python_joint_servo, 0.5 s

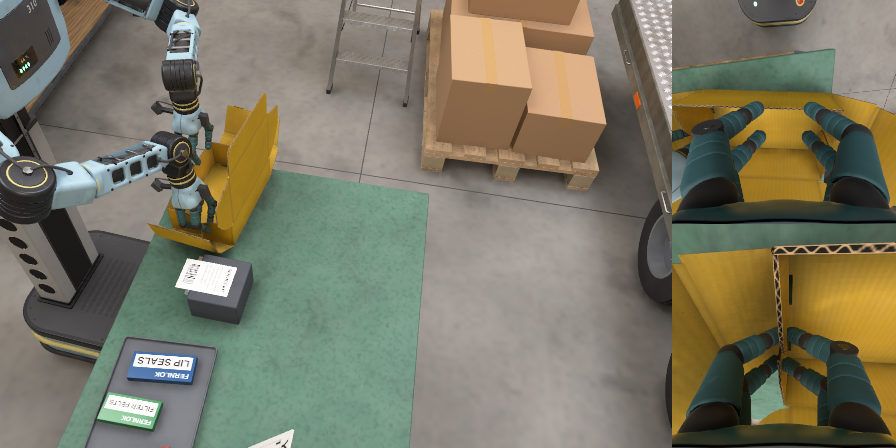R joints 73 31 -99 93 58 -74 -16, 504 -123 52, 23 -11 -97, 8 99 -9, 0, tips 19 -5 128, 19 8 127, -19 4 125, -19 -10 130. L joints 56 25 -70 102 59 -97 -24, 431 45 117, 4 -4 -100, 6 100 -3, 41, tips 19 28 131, 19 -29 131, -19 -29 131, -19 29 131. Torso joints 799. Base. Camera 945 -889 1135, -10 62 -78, 97 23 6
right.servo_j([1.278, 0.535, -1.735, 1.622, 1.020, -1.290, -0.271])
right.gripper.move(0.000)
right.move_thumb(0.019, -0.005, 0.128)
right.move_index(0.019, 0.008, 0.127)
right.move_middle(-0.019, 0.004, 0.125)
right.move_ring(-0.019, -0.010, 0.130)
left.servo_j([0.979, 0.435, -1.224, 1.788, 1.032, -1.690, -0.421])
left.gripper.move(0.041)
left.move_thumb(0.019, 0.028, 0.131)
left.move_index(0.019, -0.029, 0.131)
left.move_middle(-0.019, -0.029, 0.131)
left.move_ring(-0.019, 0.029, 0.131)
torso.move(0.799)
base.move(0.000, 0.000, 0.000)

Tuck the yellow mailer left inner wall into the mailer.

right.servo_j([1.275, 0.532, -1.737, 1.612, 1.020, -1.283, -0.275])
right.move_thumb(0.019, 0.011, 0.118)
right.move_index(0.019, -0.007, 0.119)
right.move_middle(-0.019, -0.010, 0.117)
right.move_ring(-0.019, 0.005, 0.122)
left.servo_j([1.069, 0.529, -1.044, 1.693, 1.262, -1.712, -0.619])
left.move_thumb(0.019, 0.029, 0.131)
torso.move(0.798)
